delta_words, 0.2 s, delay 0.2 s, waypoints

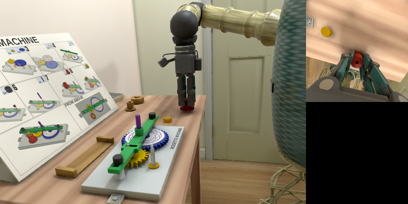R 94 226 755, 0 100 0, 25 0 97, 27. Camera 268, -2 29 96, 100 8 0

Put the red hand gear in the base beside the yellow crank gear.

R left 17 up 38 near 50 tipaway 0 close 2
